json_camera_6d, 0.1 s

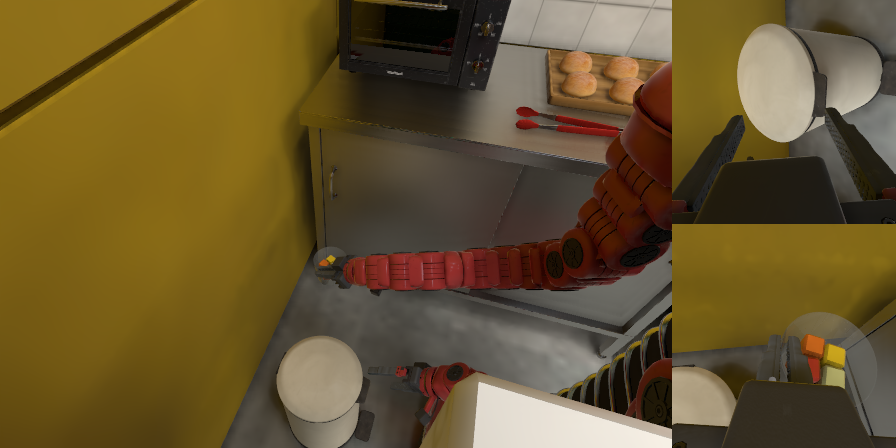R -41 131 1097, -61 9 79, 52 -71 48, 6. L 124 398 1026, -65 23 73, 68 59 42, 80. Camera 1509, -1 -67 -74
{"right": {"position": [-0.041, 0.131, 1.097], "rotation": [-0.604, -0.700, -0.381, 0.517, -0.709, 0.480], "gripper": 0.006}, "left": {"position": [0.124, 0.398, 1.026], "rotation": [0.336, -0.772, 0.539, 0.683, 0.594, 0.424], "gripper": 0.080}}

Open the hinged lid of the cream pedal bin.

{"right": {"position": [-0.040, 0.149, 1.117], "rotation": [-0.605, -0.699, -0.382, 0.518, -0.709, 0.478], "gripper": 0.000}, "left": {"position": [0.124, 0.417, 1.047], "rotation": [0.336, -0.772, 0.540, 0.683, 0.595, 0.424], "gripper": 0.080}}
